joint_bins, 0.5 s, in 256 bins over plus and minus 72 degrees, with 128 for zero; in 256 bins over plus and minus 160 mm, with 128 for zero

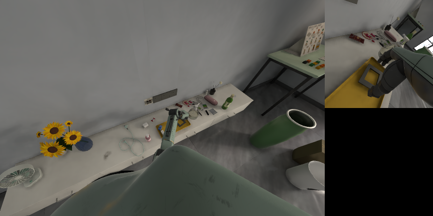R joints 73 23 67 -26 -61 44, 204 -636 56, -1 -1 -100, -36 -93 1, 97, tips 19 -2 149, 31 114 150, 8 114 150, -13 48 80. Torso joints 397. Base. Head -59 52. Camera 69 -65 940, 32 -53 -78, -86 -51 0

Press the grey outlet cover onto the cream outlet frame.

128 129 124 127 131 130 216 128 128 128 128 128 128 128 128 128 128 128 128 128 128 128 128 128 128
